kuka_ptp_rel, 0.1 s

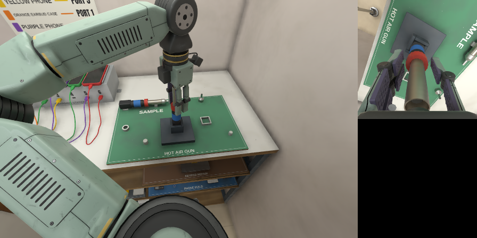R joints -59 114 66 116 58 99 -3, 597 -45 975, 0 1 -100, 88 47 0, 46. Torso joints 571. Camera 235 -9 1299, 67 -8 -74, -12 -99 0

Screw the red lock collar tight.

PTP_REL {A1 -0.04, A2 0.09, A3 0.13, A4 -0.03, A5 -0.09, A6 -0.13, A7 -11.62}
